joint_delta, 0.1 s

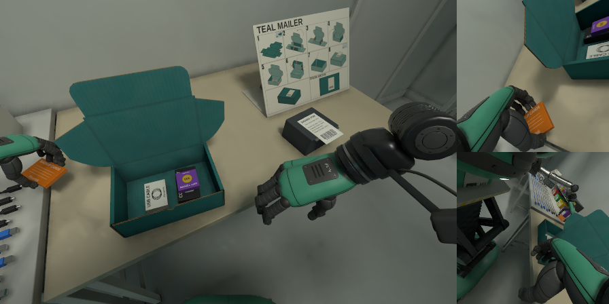R joints 67 76 -65 141 103 -59 -35, 288 -110 927, 0 2 -100, -5 100 2, 67, tips 15 5 125, 21 88 125, 4 88 125, -13 88 122, -27 86 110. L joints -19 55 34 114 72 -66 -24, 424 442 869, 6 6 -100, -92 40 -3, 53, tips 15 -9 124, 21 -77 126, 5 -78 126, -12 -73 121, -28 -74 109. Torso joints 232. Base. Head 0 42. Camera 141 1 1279, 64 0 -77, 0 -100 0

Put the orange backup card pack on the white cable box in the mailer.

R500500500500500500501501t500500500i500500500r500500500l499504499 L526520465488504511506485t501484499i499508499m499505499r500501500l500500500 B495500509 E501500
